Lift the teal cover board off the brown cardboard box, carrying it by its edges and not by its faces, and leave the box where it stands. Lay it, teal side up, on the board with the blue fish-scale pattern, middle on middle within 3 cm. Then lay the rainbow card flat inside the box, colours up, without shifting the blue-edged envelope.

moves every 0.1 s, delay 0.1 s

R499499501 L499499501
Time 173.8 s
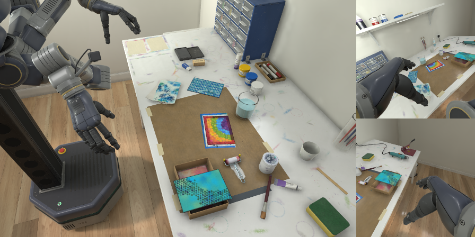C547 R452628359544589513525502403096t515488623i521606624m504606625r487607622l472604602e422636431 L446606454531588463406533500096t515512623i521394624m504394625r487393622l472396602e369605419

Rt500499499i500502499
Rt500492497i500509496m500505498r500503499
Rt499485492i500517490m500514492r500509495l499505497
Rt500480487i500522484m500516488r500516490l499511492
Rt501483487i500517487m500515488r500517488l498518484
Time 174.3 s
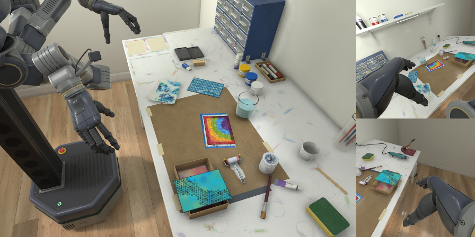C547 R452628359544589513525502403096t515481620i521611622m504612623r487610620l472605602e422636431 L446606455531588463406533500096t515512623i521394624m504394625r487393622l472396602e370604419

Rt499490491i500510490m500509492l499514487
Rt500495495i500505495m500508494r500507494
Rt500498497r500506495l499504495
Rt501501500i500498501m500501500r500502498l500501499
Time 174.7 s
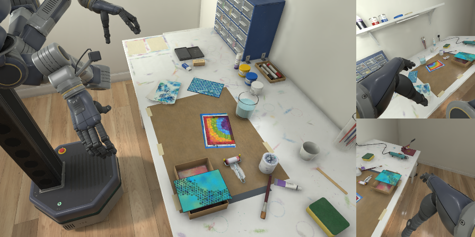C547 R452628359544589513524502403096t514464608i521629608m504627611r487627608l470622587e422636431 L446606455531588463406533500096t515512623i521394624m504394625r487393622l472396602e370604419

R507497497499500501500t500508507i500488509m500490509r500494504l502495505 L499500505501500498500
R519495492498500504500t500510509i500497502m500499501r500494505l501497504 L501499512502500496500
R532492487497499506500t500510507i500494503m500498500r500494505l501496504 L505499519504499495500
R541490485497499508500t500501501i500495504m500495504r500496504l501497503 L507499525505499493500
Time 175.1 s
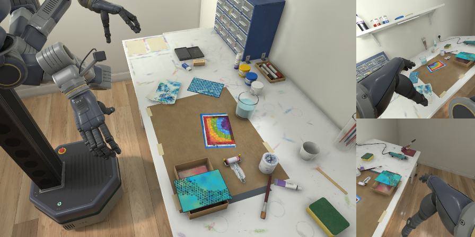C547 R456627357541590512524502403096t515470613i521622613m504624615r487625610l471619590e425635430 L447606457533587465407536500096t515512623i521394624m504394625r487393622l472396602e371605419

R545489483497500509500t500499499i500497503m500495504r500495504l501497503 L508498528506499492500
R546488483496500509500i500498503m500496504l500497503 L507497530507499492500e523501512
R546488483496499509500t500501501i500498502m500497502r500498501 L507497531507499491500e523501513
R546488483496499508500t500503502l500499501 L508498532507499491500e523503513
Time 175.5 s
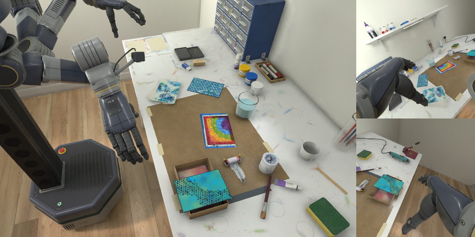C547 R476623349528596508525501403096t515473614i521620615m504621616r487619614l472616593e435627423 L451605469543586474411546503096t515512623i521394624m504394625r487393622l472396602e380607423

R547489482496499508500t500506503i500495502m500497501 L508498532507499491500
R547489482496499509500t500516507i500490504m500494502 L508498531506499491500
R546489483496499508500t500501500i500501499m501500500 L507498529506499492500
R544489484496499508500t500497498m500501500 L506498526506499493500
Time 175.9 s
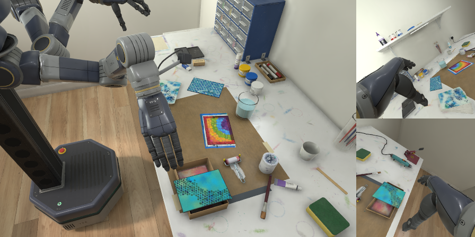C547 R497618341513599503527499404096t515479618i521614619m504617618r487619614l472615594e445616412 L456604484555582483418557507096t515512623i521394624m504394625r487393622l472396602e391608430

R538490486497500507500m500503499 L505498522505499494500e514501512
R530492489497500505500i500502499 L504499517503500495500
R518495494 L501499511502500497500
R506497499t500499500
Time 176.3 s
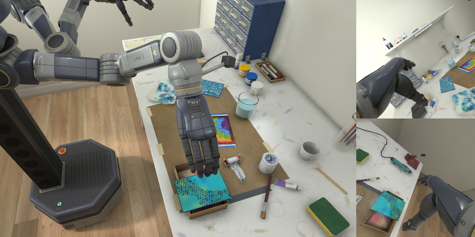C547 R514614334501600498528498404096t515477616i521618617m504618618r487619614l472615594e450604399 L459604493563577489424564511096t515512623i521394624m504394625r487393622l472396602e397609436

hold
hold
hold
hold
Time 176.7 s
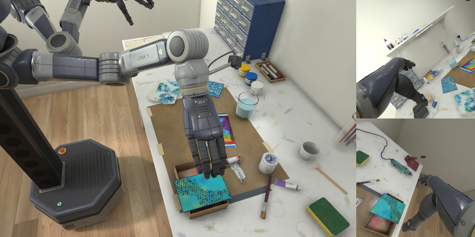C547 R516614333501600497528497404096t515476616i521618617m504618618r487619614l472615594e451603397 L459604494563577490424564512096t515512623i521394624m504394625r487393622l472396602e398609437

hold
R497499502
L498499501
R498498501
hold
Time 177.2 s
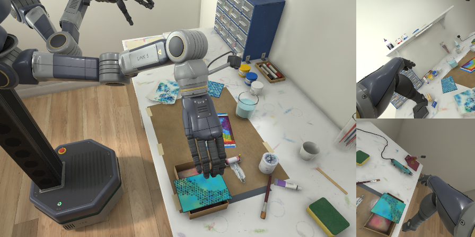C547 R515614334501600497528497404096t515476616i521618617m504618618r487619614l472615594e451604398 L459604494563577490424564512096t515512623i521394624m504394625r487393622l472396602e398609437

hold
L499500501
R498502501e500501501 L499503501e500504500
R498508501e500506501 L498509501e500510500
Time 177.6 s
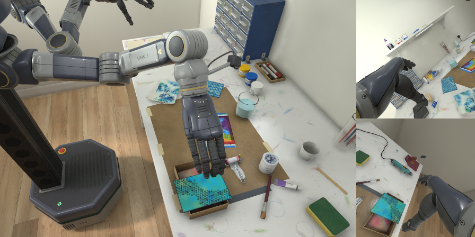C547 R515614334501600497528497404096t515476616i521618617m504618618r487619614l472615594e451603398 L459604494563577490424564511096t515512623i521394624m504394625r487393622l472396602e398609437

R499514501e500513500 L498514501e500515500
R499519500e500518499 L499519501e500518499
R499522500e500521499 L499522500e499522499
R498521501e500521499 L499522500e499522500
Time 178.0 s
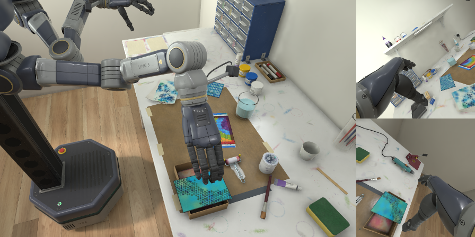C547 R515622334501600498528497404096t515476616i521618617m504618618r487619614l472615594e450609398 L459612495563577490424564511096t515512623i521394624m504394625r487393622l472396602e398615437

R498517501e500518499 L498518501e500519500
R499514501e500515499 L498515501e501517500
R499516501e500517499 L499517501e501518500
R498519501e500519499 L499519501e500519500
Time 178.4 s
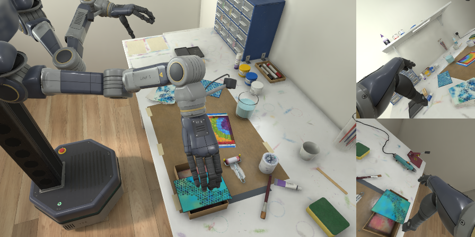C547 R515630334501600497528497404096t515476616i521618617m504618618r487619614l472615594e450618398 L459620494563577490424564511096t515512623i521394624m504394625r487393622l472396602e398624437

R498517500e500517499 L499517501e500517500
R499513500e501514499 L498514500e500515500
R499514501e501515499 L498515500e501517500
R498519501e500519499 L499519501e501521500
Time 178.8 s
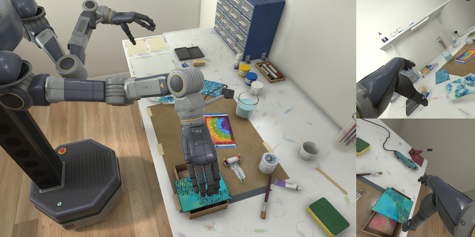C547 R515638334501600497528497404096t515476616i521618617m504618618r487619614l472615594e450625398 L459628494563577490424564512096t515512623i521394624m504394625r487393622l472396602e397632437

R499518501e500519499 L499519501e500520500
R499516501e500517499 L499516501e501518500
R498516500e500517499 L499516501e501517500
R498516500e500517499 L499517501e500518500
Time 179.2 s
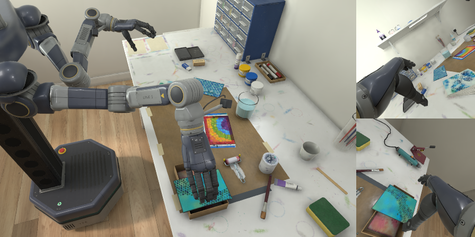C547 R515646334501600497528497404096t515476616i521618617m504618618r487619614l472615594e450634398 L459636495563577490424564511096t515512623i521394624m504394625r487393622l472396602e398640437

R499514501e500515499 L499515500e500516500
R499514501e501515499 L498515500e500516500
R499516501e500517499 L498517501e500518500
R498515500e500516499 L499516501e500516500
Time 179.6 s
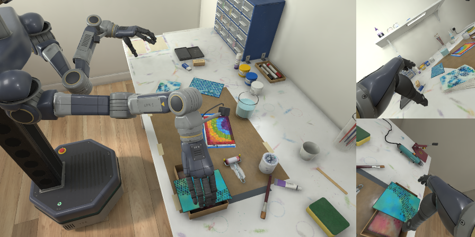C547 R515654334501600497528497404096t515476616i521618617m504618618r487619614l472615594e450641398 L459643494563577490424564512096t515512623i521394624m504394625r487393622l472396602e398648437

R498512500e501513499 L499513501e501514500
R499508501e501510498 L499508500e502511500
Le502506500
hold
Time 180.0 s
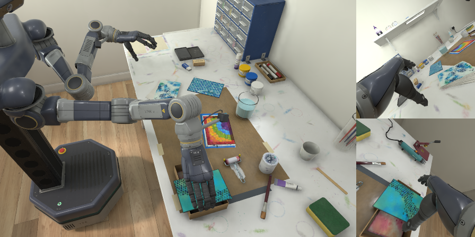C547 R515659334501600497528497404096t515476616i521618617m504618618r487619614l472615594e451647398 L459648494563577490424564511096t515512623i521394624m504394625r487393622l472396602e398654437

L498500501
hold
hold
R499508500500500501500
R498517500
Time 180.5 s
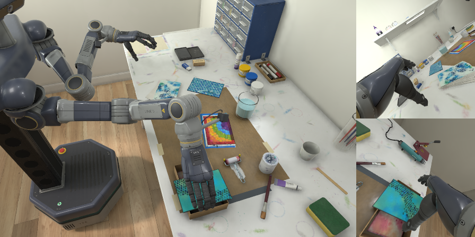C547 R515659334501600497528497404096t515476616i521618617m504618618r487619614l472615594e451648398 L459648495563577490424564511096t515512623i521394624m504394625r487393622l472396602e398654437

R498522500
R499522501
R499518501
R498512501
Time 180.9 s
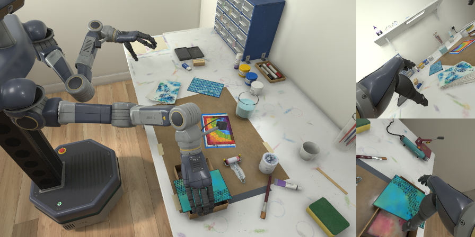C547 R515668333500600498528498404096t515476616i521618617m504618618r487619614l472615594e450654399 L459648494563577490424564512096t515512623i521394624m504394625r487393622l472396602e398654437

R499506501
hold
hold
hold
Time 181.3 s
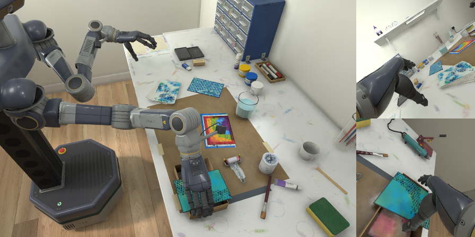C547 R515671334500600497528497404096t515476616i521618617m504618618r487619614l472615594e449656399 L459648495563577490424564511096t515512623i521394624m504394625r487393622l472396602e398654437

R499499497t500507504i500492505m500492505r500492505l500492506
R500499494t500512507i500488507m500488507r500488507l500489508
R501499494i500488507m500488506r500488506l500489508
R501499495t500498498i500492504m500493502r500492503l500496503
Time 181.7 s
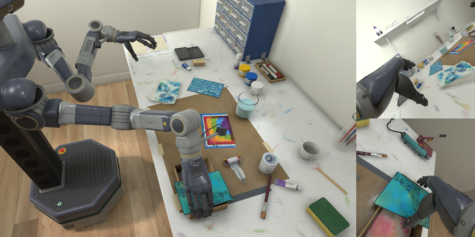C547 R516671332500600498528498404096t515483621i521610622m504610623r487610620l472607600e449656398 L459648494563577490424564511096t515512623i521394624m504394625r487393622l472396602e398654437

Rt500502500m500497501r500492501l500494503
hold
Rt500505502i500497501m500498501r500495500l500496502
Rr500498501
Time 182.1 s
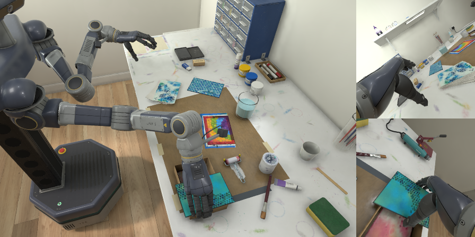C547 R516671331500600498528498404096t515484621i521605624m504605625r487603621l472600604e449655397 L459648494563577490424564511096t515512623i521394624m504394625r487393622l472396602e398654437

hold
Rr500497501
Rr500498501
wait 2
R499487501t499502501r500499500
R499474503500499500500
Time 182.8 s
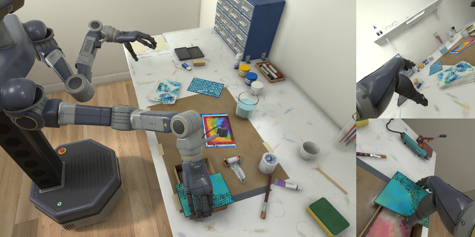C547 R516671331500600498528498404096t516485622i521605624m504604625r487604622l472599605e449655397 L459648495563577490424564511096t515512623i521394624m504394625r487393622l472396602e398654437

R499466513500496500500e503479506
R501465526500492500500
R503477540499487500500
R504492549499484500500
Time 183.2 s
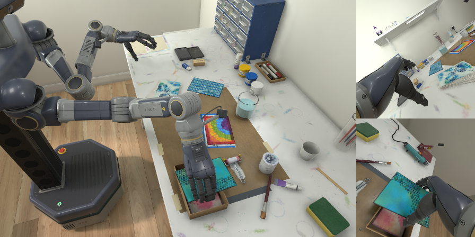C547 R517657339501600498537497407096t515484621i521604625m504603625r487604621l472599605e450647400 L459648495563577490424564511096t515512623i521394624m504394625r487393622l472396602e398654437

R505501552500483500500
R505501552501483500500
R504501552500483500500e490505528
R504501552500484500500e488504528
